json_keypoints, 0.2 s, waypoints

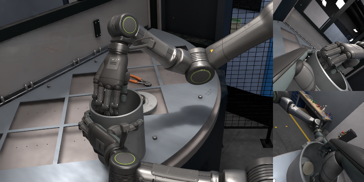R 705 -207 212, 5 -2 -100, 38 92 0, 72, tips 18 11 148, 25 101 149, 4 101 149, -15 101 145, -32 104 130. L 718 -181 188, -41 -90 -17, -91 41 0, 114, tips 18 25 140, 24 -144 136, 5 -144 136, -15 -141 134, -34 -135 114. Camera 690 589 758, -5 -85 -53, -99 9 -6
{"right": {"points": [699.2, -204.7, 331.6, 687.2, -249.9, 211.9, 722.6, -164.8, 211.7], "thumb": [17.8, 10.7, 147.7], "index": [24.8, 100.5, 149.1], "middle": [4.3, 100.9, 149.3], "ring": [-14.6, 101.2, 144.7], "little": [-32.4, 104.0, 129.7]}, "left": {"points": [767.1, -73.6, 209.2, 657.2, -153.5, 188.2, 779.3, -209.0, 188.3], "thumb": [18.1, 25.0, 139.9], "index": [24.2, -144.2, 135.5], "middle": [4.9, -143.7, 136.3], "ring": [-14.8, -141.4, 134.1], "little": [-33.7, -134.8, 114.0]}}

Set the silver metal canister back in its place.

{"right": {"points": [699.5, -204.3, 330.3, 687.3, -249.4, 210.6, 722.7, -164.2, 210.4], "thumb": [17.9, 9.8, 148.4], "index": [24.8, 100.4, 149.1], "middle": [4.4, 101.7, 149.3], "ring": [-14.6, 101.7, 144.6]}, "left": {"points": [766.1, -75.3, 208.8, 655.8, -154.5, 187.9, 777.7, -210.7, 187.8], "thumb": [18.5, 17.0, 143.2], "index": [23.6, -136.9, 139.1], "middle": [5.5, -140.7, 137.3], "ring": [-14.8, -140.3, 134.6], "little": [-33.7, -134.8, 114.1]}}
